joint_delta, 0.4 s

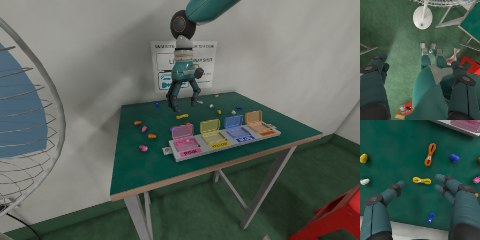R joints 97 76 -111 92 108 -61 -55, 460 -378 50, -8 3 -100, 14 99 1, 59, tips 0 -38 145, 12 38 147, -12 38 146. L joints 153 80 -108 138 -49 76 -15, 259 169 317, 0 0 -100, 0 -100 0, 126, tips 0 75 145, 12 -74 147, -12 -74 147. Torso joints 471. Base. Head -45 31. Camera 171 -64 246, 61 -61 -51, -71 -71 0

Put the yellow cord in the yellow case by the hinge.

R483480494487497522511499t500500500i500499500m500500500 L498499499499499499499500 B500500500
